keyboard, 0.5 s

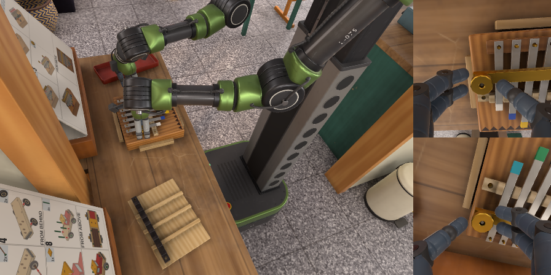R -195 722 714, 0 100 -1, 68 -1 -73, 34, tips 0 -27 145, 12 24 146, -12 25 146. L -122 721 540, 0 100 -1, -22 1 97, 35, tips 0 27 145, 12 -25 146, -12 -25 147. Base. Camera 808, 10 81 58, 99 -12 0

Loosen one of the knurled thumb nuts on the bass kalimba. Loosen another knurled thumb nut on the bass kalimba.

R> d1 e37 x22 thumb 0 12 0 index 0 -11 1 middle 0 -11 1 L> d2 e37 x23 thumb 0 -12 0 index 0 11 0 middle 0 12 0
